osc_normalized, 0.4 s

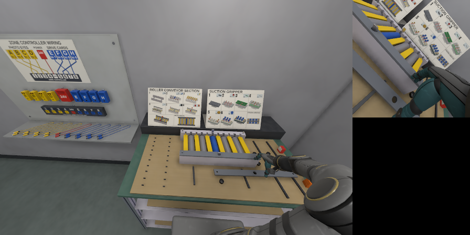R 400 -268 126, 0 0 -100, 100 3 0, 81, tips 12 -10 103, 18 88 105, 3 88 106. Base. Camera 26 163 715, 80 5 -60, 6 -100 0

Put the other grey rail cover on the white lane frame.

[-0.017, -0.044, -0.222, 0.000, 0.000, 0.000, -1.00, 0.000, 0.000, 0.000, 0.000, 0.000, 0.000, 0.000, 0.000, 0.000, 0.000, 0.000, 0.000]
